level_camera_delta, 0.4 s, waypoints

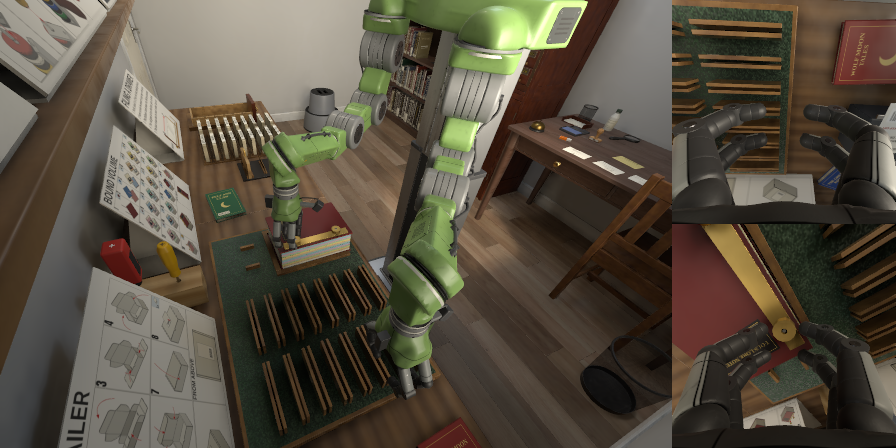R -97 581 594, 0 100 0, -11 0 -99, 33, tips 18 -25 146, 18 25 147, -18 24 146, -18 -24 146. L 130 554 245, 1 100 -1, 41 -1 -91, 36, tips 18 27 131, 18 -26 131, -18 -26 130, -18 26 131. Base. Camera 695, 3 66 75, 100 -5 0

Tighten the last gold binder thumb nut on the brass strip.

R506500485500396500501t500500500i500500500m500500500r500500500 L500500500500500500499t500500501i500499500m500501500r500500500 B500500500
